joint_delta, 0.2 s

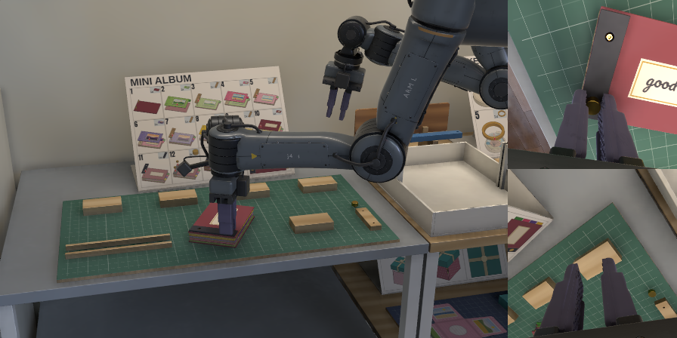R joints -30 -5 5 142 -2 -101 -95, 278 -262 191, 17 0 -99, -99 0 -17, 22. L joints 12 -4 -1 80 -69 -94 -108, 450 142 52, 0 0 -100, 2 -100 0, 15. Torso joints 662. Base. Camera 80 1380 702, 23 -90 -37, -97 -24 -1

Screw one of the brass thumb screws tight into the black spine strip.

L501500501499492501290510 B500500500
